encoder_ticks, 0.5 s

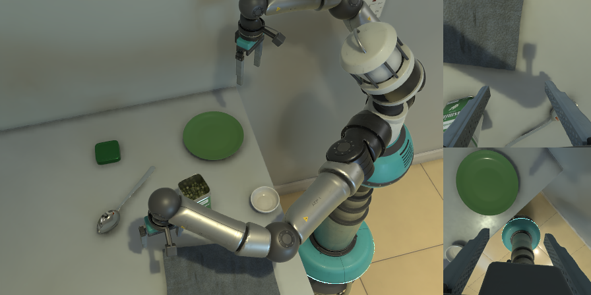R joints 134 -3 -110 59 -42 97 -123, 394 74 256, 0 0 -100, 0 -100 0, 80. L joints 57 87 -35 72 84 -100 -50, 332 574 103, 18 1 -98, 54 83 11, 80. Torso joints 192. Camera -71 867 1160, 34 -47 -81, -82 -57 -1
3576,2015,802,2718,1571,3155,648,80,2696,3043,1649,2870,3008,907,1476,80,192

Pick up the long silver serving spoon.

3571,2017,807,2721,1565,3154,652,80,2947,2893,1417,2801,2836,912,1281,80,194
